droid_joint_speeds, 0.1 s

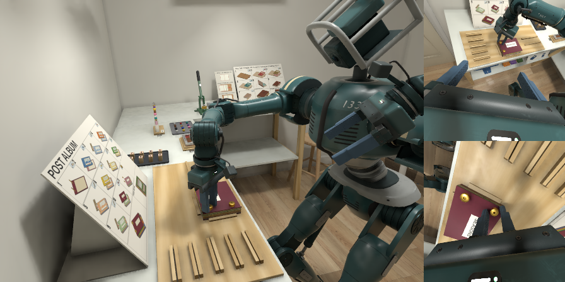R joints 86 11 -82 73 -96 96 -60, 520 -20 848, 0 -1 -100, 85 52 -1, 25. L joints 57 62 -2 142 -79 95 34, 326 198 1065, 56 -50 -66, -63 -77 4, 110. Torso joints 268. Base. Camera 737 539 1269, -36 -86 -36, -91 40 -4

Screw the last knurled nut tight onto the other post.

[0.03, -0.02, -0.08, -0.05, 0.05, -0.03, -2.27, 0.77, -0.01, 0.00, 0.00, 0.00, 0.00, 0.00, -0.01, 0.00, 0.000, 0.000, 0.000, 0.00]
